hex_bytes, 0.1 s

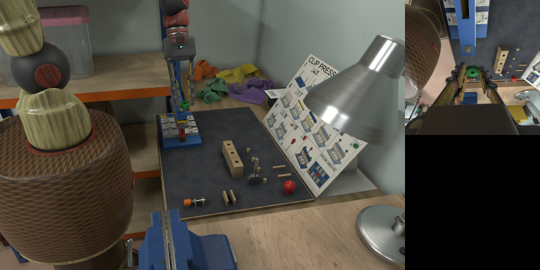R -55 396 800, 9 91 -40, 98 -1 20, 29. Camera 551, 0 55 84, 100 0 0

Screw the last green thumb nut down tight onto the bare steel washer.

8767E67C78047C0800D90
